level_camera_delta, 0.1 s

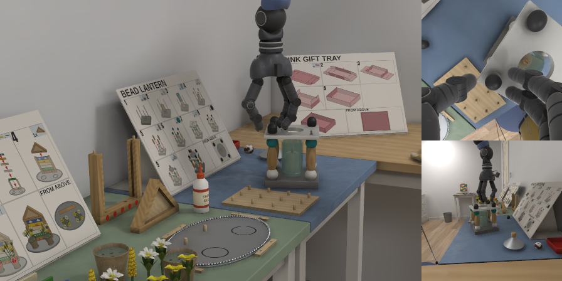R 148 365 1767, 0 100 0, 93 0 36, 42, tips 0 -33 177, 15 31 178, -15 32 178. Base. Camera 538, 0 23 97, 100 2 0

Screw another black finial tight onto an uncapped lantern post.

R501500499499450500501t500500500i500500500m500500500 B500500500
